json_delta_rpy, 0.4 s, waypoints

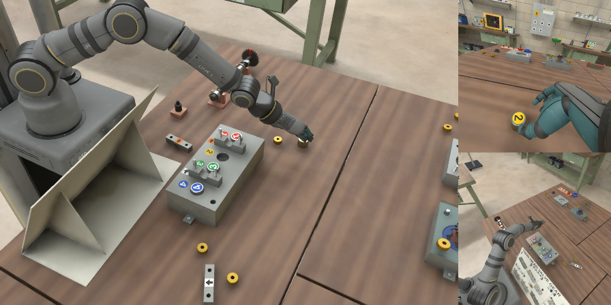R 635 306 907, 15 54 -83, 96 -27 0, 28, tips 13 11 104, 13 68 105, 6 36 62. Base. Camera 836 -501 1635, -33 63 -70, 88 47 0

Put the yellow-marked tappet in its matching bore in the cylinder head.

{"arm": {"position": {"x": 3.0, "y": 13.1, "z": -21.0}, "rotation": {"roll": 0.1, "pitch": -0.2, "yaw": 0.0}, "thumb": {"thumb_x": 0.1, "thumb_y": -0.2, "thumb_z": 0.0}, "index": {"index_x": 0.0, "index_y": -0.9, "index_z": 0.0}, "middle": {"middle_x": 0.0, "middle_y": 0.1, "middle_z": -0.7}}, "base": {"forward": 0.1, "left": -0.2, "turn_left": 0.0}}
